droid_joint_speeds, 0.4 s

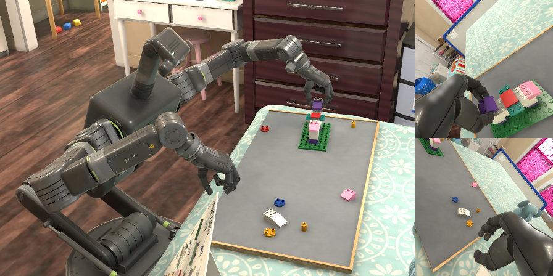R joints 140 62 -88 106 105 -73 4, 557 -232 192, 2 -1 -100, 74 68 1, 28, tips 15 25 124, 24 68 126, 6 68 125, -10 40 66, -21 39 60. L joints 142 83 -97 108 74 -80 40, 553 459 131, 1 2 -100, -96 -29 -2, 25, tips 16 -26 124, 24 -66 125, 6 -66 125, -10 -43 56, -22 -42 51. Torso joints 49. Base. Camera 1181 -1218 1000, -48 73 -49, 85 52 -5

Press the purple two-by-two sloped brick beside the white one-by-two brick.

[0.00, 0.00, 0.00, 0.00, 0.00, 0.00, 0.00, 0.71, 0.000, 0.000, 0.000, 0.000, 0.000, 0.000, 0.000, 0.000, 0.000, 0.000, 0.000, 0.000, 0.000, 0.000, 0.000, 0.02, -0.02, 0.03, -0.02, 0.02, -0.04, -0.01, 0.89, 0.000, 0.000, 0.000, 0.000, 0.000, 0.000, 0.000, 0.000, 0.000, 0.000, 0.000, 0.000, 0.000, 0.000, 0.000, 0.000, 0.000, 0.000, 0.000]
